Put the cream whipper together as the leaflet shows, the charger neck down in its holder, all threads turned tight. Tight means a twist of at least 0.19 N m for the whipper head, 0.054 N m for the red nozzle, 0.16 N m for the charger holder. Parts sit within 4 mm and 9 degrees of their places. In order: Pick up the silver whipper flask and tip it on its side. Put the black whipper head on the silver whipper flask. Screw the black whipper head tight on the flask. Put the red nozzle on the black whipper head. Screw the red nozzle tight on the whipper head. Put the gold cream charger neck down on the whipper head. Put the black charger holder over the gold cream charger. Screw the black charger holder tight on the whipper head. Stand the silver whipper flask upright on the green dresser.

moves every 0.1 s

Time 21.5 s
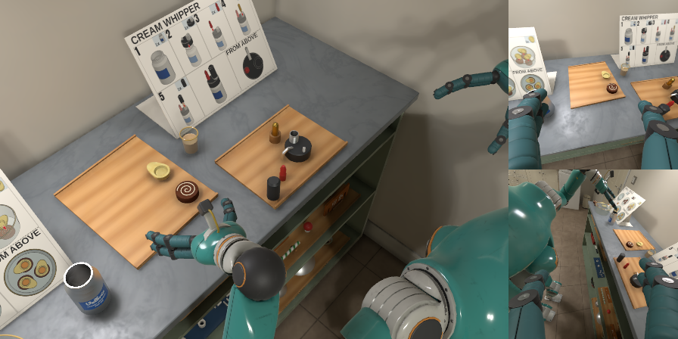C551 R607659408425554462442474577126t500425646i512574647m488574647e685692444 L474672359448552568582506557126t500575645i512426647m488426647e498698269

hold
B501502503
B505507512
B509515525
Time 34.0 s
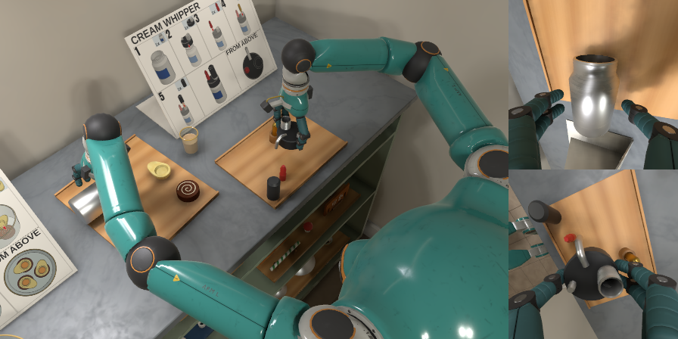C551 R526708447500600500455500589065t500455645i512538646m488537646e598665460 L407721408469595502571525435081t500549646i512451647m488451647e459679342

L496513501t500491500i500512500m500512500
L498506500i500512500m500512500
Lt500505500i500501500m500501500
L500501499500499500500t500499500i500503500m500503500
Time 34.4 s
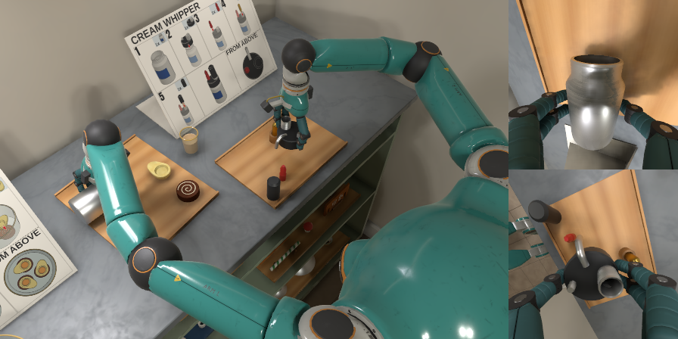C551 R526708447500600500455500589065t500455645i512538646m488537646e598665460 L405724408468595503571526435069t500545646i512459647m488460647e459680342

Lt500492499i500507499m500506499
Lt500489499i500510499m500509499
Lm500509499
L501498500t500487499i500513499m500514499
L503490499
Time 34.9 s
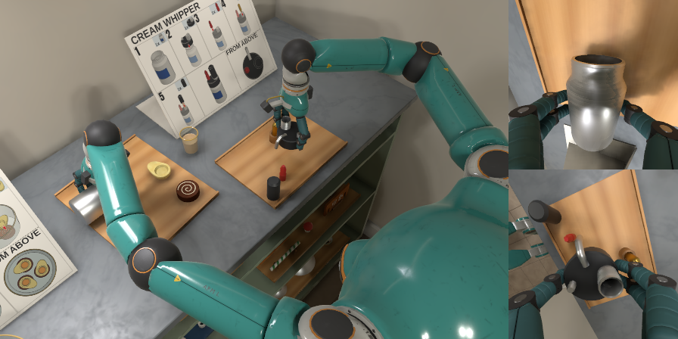C551 R526709447500600500455500589065t500455645i512538646m488537646e598665460 L406725408468595503572526435066t500544645i512461647m488461647e459680342

L506480499t500486499
L510473499501500499500m500512498
L515472498503500498500
L522476495508498495500e490504480
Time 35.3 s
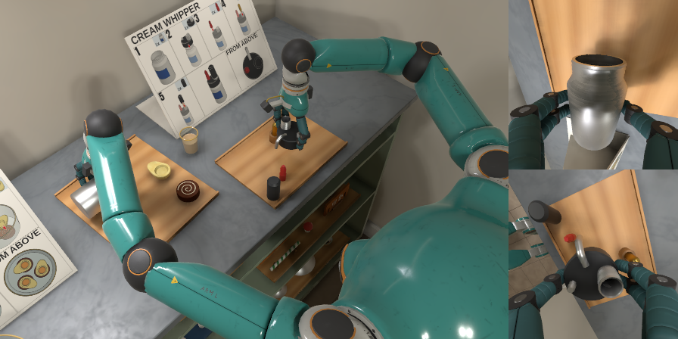C551 R526708447500600500455500589065t500455645i512538646m488537646e598665460 L410715408469595505572526436066t500545646i512462647m488462647e457677339

L530485493513497491500
L535493491518496488500
L539496490521495486500
L540500490522495485500
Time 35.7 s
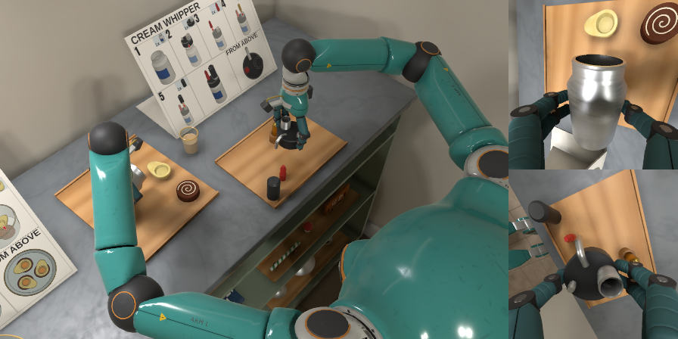C551 R526708447500600500455500589065t500455645i512538646m488537646e598665460 L422711406480595524578530446066t500545646i512462647m488462647e452685324

L540500490522495485500
L540500490522495484500
L540500491523495484500e507537460
L539500491523495485500e512540462
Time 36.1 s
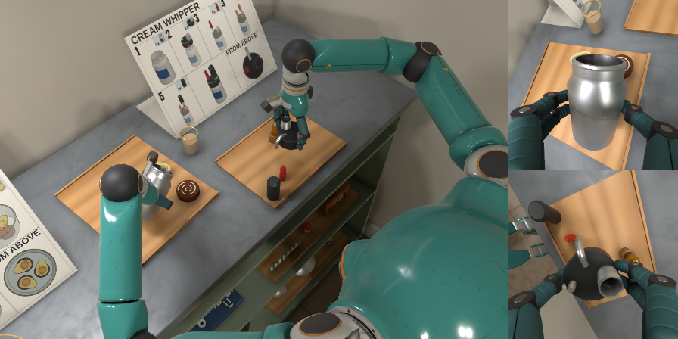C551 R526708447500600500455500589065t500455645i512538646m488537646e598665460 L442710402498582557589527464066t500545646i512462647m488462647e452700305

L540501491522495485500
L541503491522496485500
L540503491522496485500
L540507491522495485500
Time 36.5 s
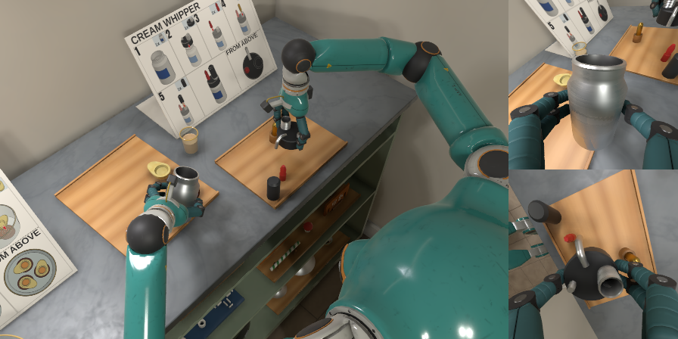C551 R526709447500600500455500589065t500455645i512538646m488537646e598665460 L460711399508558581596518478066t500545646i512462647m488462647e462718290

L539511492522495486500e546554472
L535514493521496487500e553552476
L530515494518496488500
L522512495514497491500
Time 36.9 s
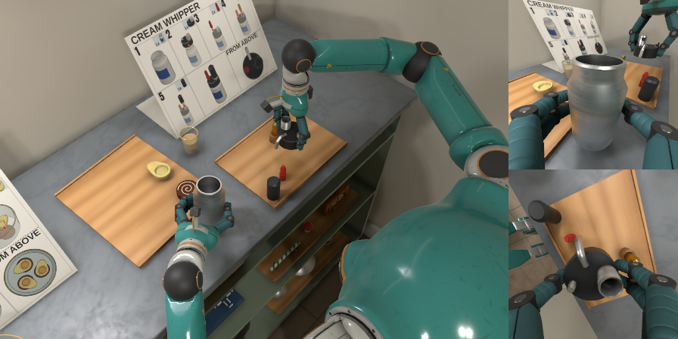C551 R526709447500600500455500589065t500455645i512538646m488537646e598665460 L474715397510532594599506487066t500545646i512462647m488462647e483739279

L515508497510498494500
L508504499505499497500
hold
hold
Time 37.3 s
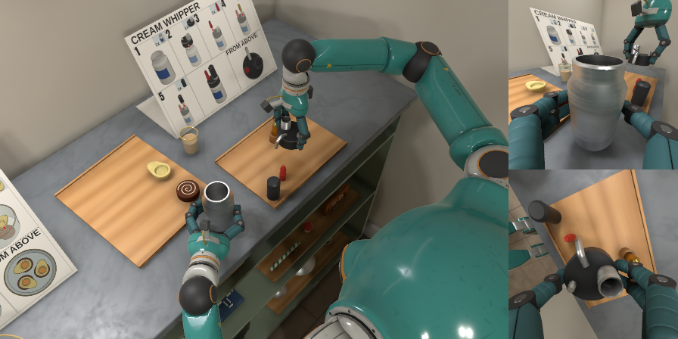C551 R526708447500600500455500589065t500455645i512538646m488537646e598665460 L480718396509519598600500491066t500545646i512462647m488462647e492743276

hold
R494496489500508500500 L500506500
R487493477500518500500 L500511500
R479489464500527500500 L500511499
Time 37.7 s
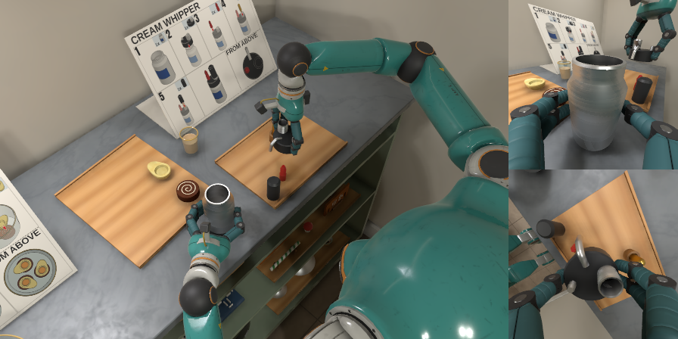C551 R522707440500600500472500596065t500455645i512538646m488537646e594664459 L480721396510520598600500490066t500545646i512462647m488462647e493744275

R474486456500534500500e466480486 L500507499
R472485452500537500500e464475482 L501505500
R471484450499539500500e461479478 L501504500
R471486449499539500500e460484475
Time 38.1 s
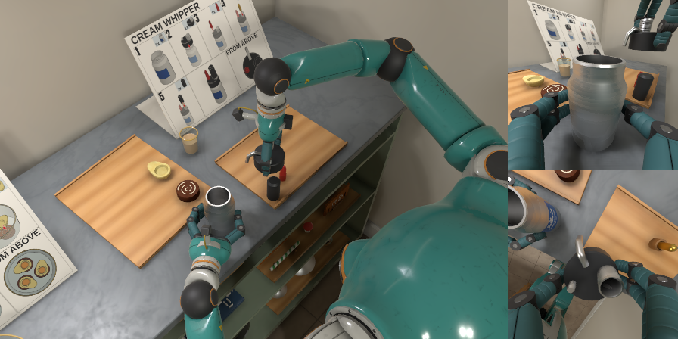C551 R510700419500600500527500596065t500455645i512538646m488537646e579656451 L480724396510519598600500490066t500545646i512462647m488462647e494744274

R470487450500539500500
R471490451500538500500
R473494455500536501500
R480497465499527501500
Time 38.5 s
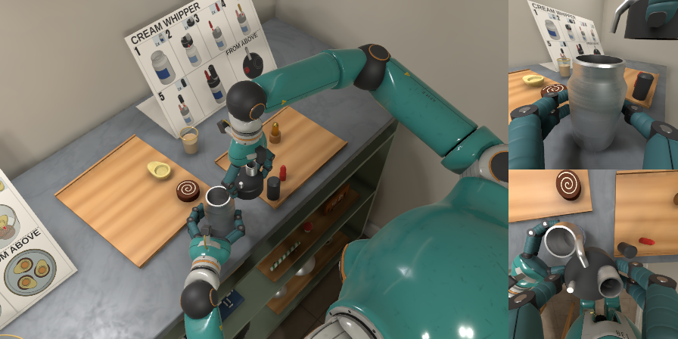C551 R500697401501600500569499572065t500455646i512538646m488537646e562650438 L480724396510519598600500490066t500545646i512462647m488462647e494744274

R487499476499518501500
R493500488500510501500
hold
hold
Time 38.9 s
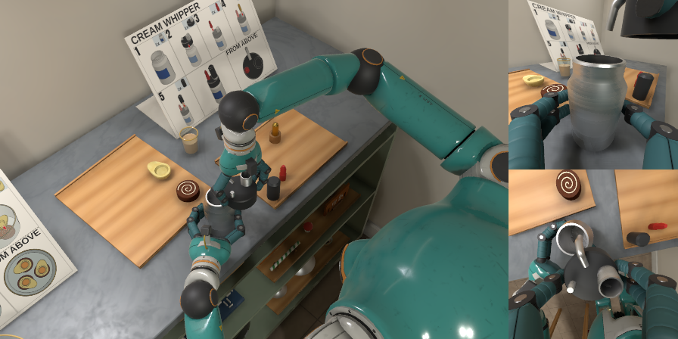C551 R496697394500600500581500559065t500455646i512538646m488537646e558649433 L480724396510520598600500490066t500545646i512462647m488462647e494744274

hold
R500499500
R499499500500502500500
R496500501500512500500
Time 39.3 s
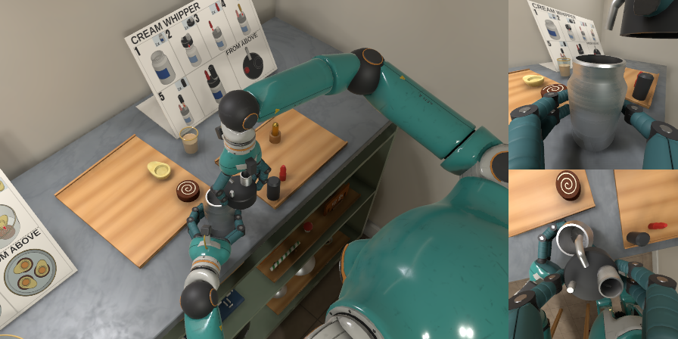C551 R496697394500600500583500556065t500455646i512538646m488537646e558649433 L480724396510520598600500490066t500545646i512462647m488462647e494744274

R493501502500523500500
R489502503500537500500
R486502504499548500500
R484502504499553500500
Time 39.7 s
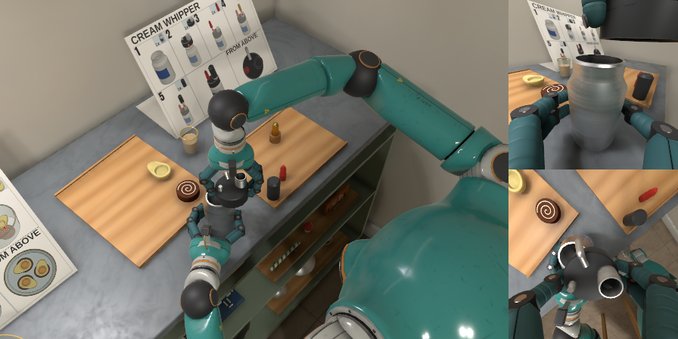C551 R491698396500600500600500500065t500455646i512538646m488537646e556649431 L480724396510520598600500490066t500545646i512462647m488462647e494744274

R483502504500554500500
R484503504500553500500
R485503504500549501500
R490508503500536501500
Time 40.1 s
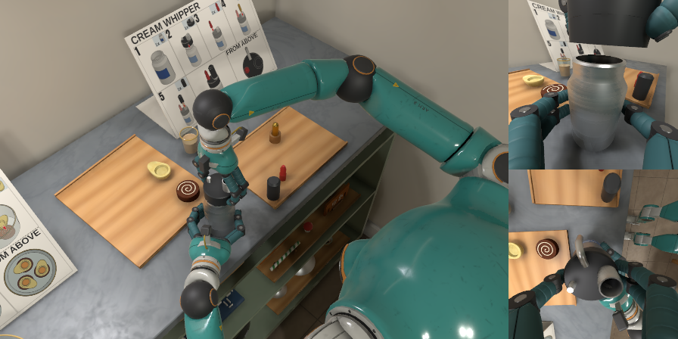C551 R484699397500600500573500432065t500455646i512538646m488537646e553648426 L480724396510520598600500490066t500545646i512462647m488462647e494744274

R494512502500521500500
R497512501500509500500
R499509500
R500505500
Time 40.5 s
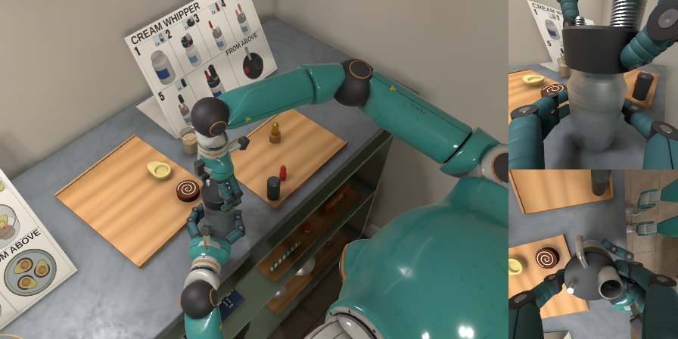C551 R483704398500600500564500423065t500455645i512538646m488537646e552650426 L480724396510520598600500490066t500545646i512462647m488462647e494744274

hold
hold
R500502500500512500500
R500502500500525500500
R500501500500537500500
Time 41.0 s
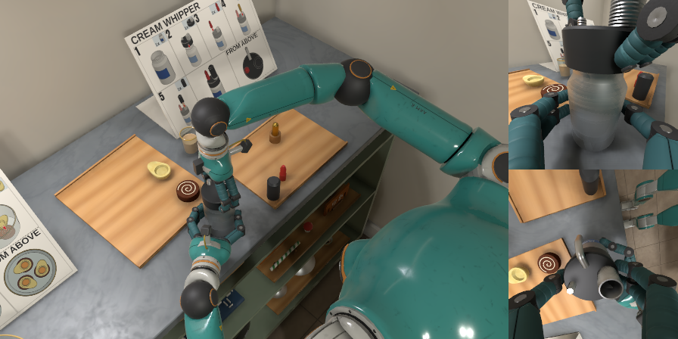C551 R483704398500600500549500413065t500455645i512537646m488537646e552649425 L480724396510520598600500490066t500545646i512462647m488462647e494744274

R499501500500547500500
R499502501499551500500
R500502501499551500500
R500501501500552500500e501491497
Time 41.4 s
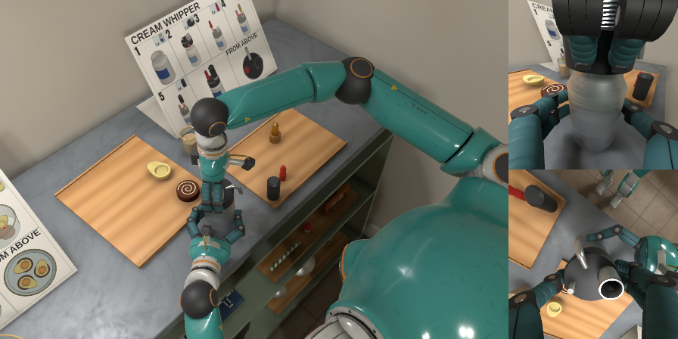C551 R482704398500600500479500402065t500455645i512537646m488537646e552647425 L480724396510520598600500490066t500545646i512462647m488462647e494744274

R500501501500551500500
R500501501499542500500
R500502501499531500500t500510499i500492500m500493500
R500502500500518500500t500503500i500497500m500498500
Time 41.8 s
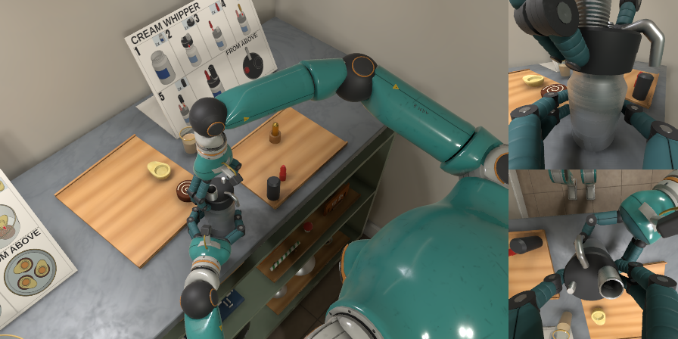C551 R482704398500600500429500430065t500455645i512538646m488537646e552645423 L480724396510520598600500490066t500545646i512462647m488462647e494744275

Rt500499500i500501500m500501500
R501501500500501500500t500498500i500502500m500502500
R501501500t500497500i500503500m500503500
Rt500496500i500504500m500504500
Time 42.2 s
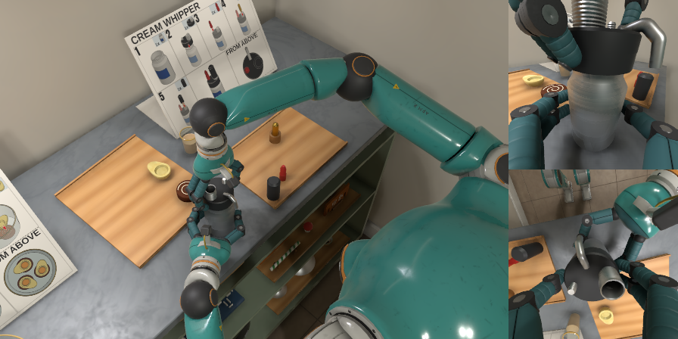C551 R482704398500600500421500438070t500453645i512540646m488540647e552644423 L480724396510520598600500490066t500545646i512462647m488462647e494744275

Rt500495500i500509500m500510500
Rt500498500i500507500m500508500
hold
Rt500501500 Lt500485498i500512498
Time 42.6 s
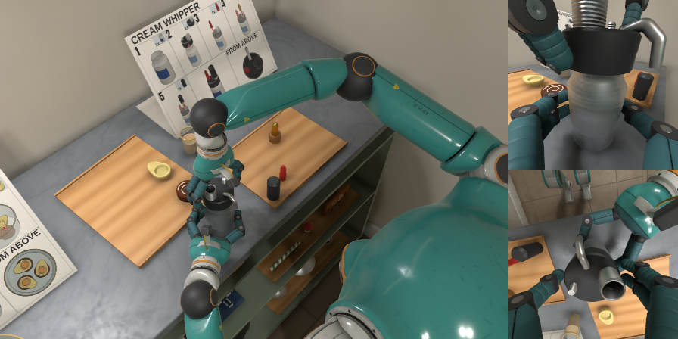C551 R482704398500600500422500438081t500450645i512548647m488548647e552644423 L480724396510520598600500490066t500545646i512462647m488462647e494744274

R500494500500498500500 Lt500476496i500518496m500518497
R500485500500496500500 Lt500471495i500522496m500522496
R500480500500491500500 Lt500471494i500522495
R500481500500484500500
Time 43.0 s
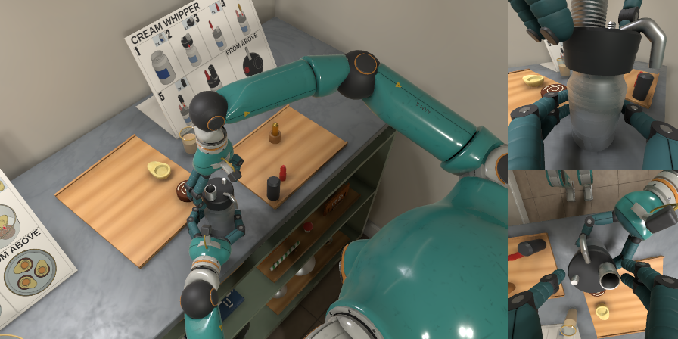C551 R482699398500600500426500432081t500450645i512548646m488548647e553642423 L480724396510520598600500490065t500544645i512462647m488462647e494744275

R500487500500477500500 Lm500523495
R500493500500471499500
R500498500500461499500
R500500500501450500500
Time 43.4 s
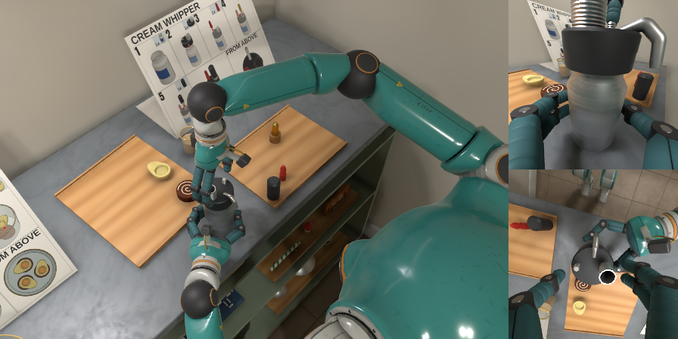C551 R482695398500600500463500407081t500450645i512548646m488548647e552642422 L480724396510520598600500490065t500544645i512462647m488462647e494744275

R500500500501443500500
R500499500500442500500
R500501500500441499500
R500501501501441500500
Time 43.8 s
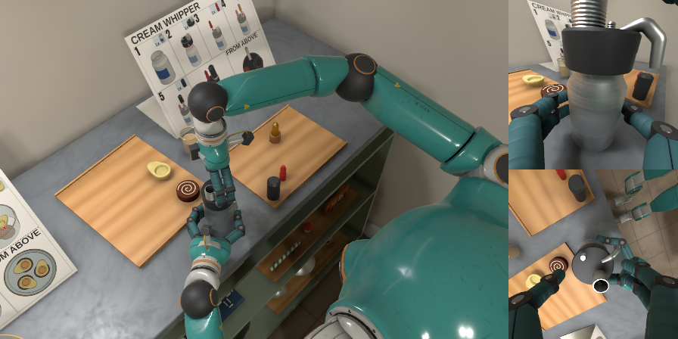C551 R483695398500600500537500407081t500450645i512548646m488548647e552645423 L480724396510520598600500490065t500544645i512462647m488462647e494744275

R500500500501442500500
R501500500500441500500
R500500500500441500500
R500500501501442500500
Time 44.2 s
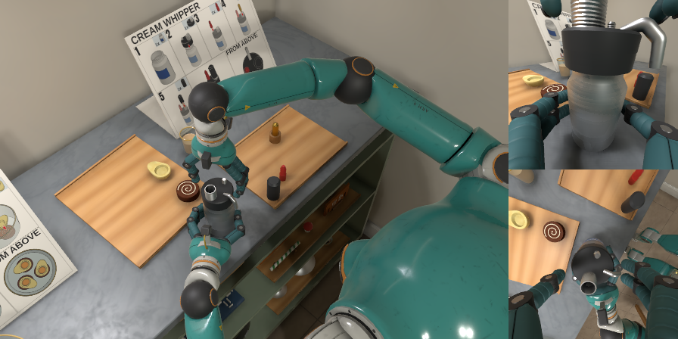C551 R483695398500600500598500480081t500450645i512548646m488548647e552648424 L480724396510520598600500490065t500544645i512462647m488462647e494744275

R500500500501442500500
R500501500500441499500
R500500500500441499500
R499500500500441500500
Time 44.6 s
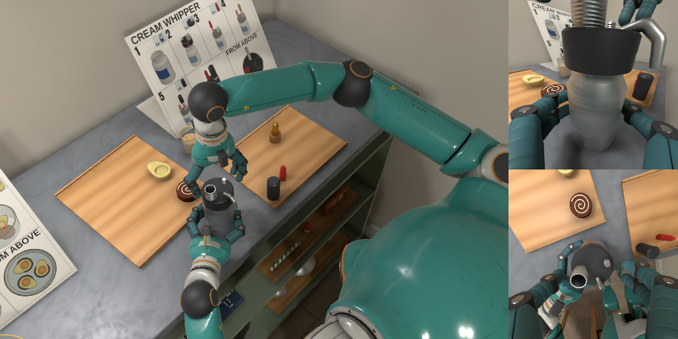C551 R483695398500600500578500563081t500450645i512548646m488548647e551650424 L480724396510520598600500490065t500544645i512462647m488462647e494744275

R499500500501441500500
R500500500500441500500
R500500500500442500500
R500501500500441500500
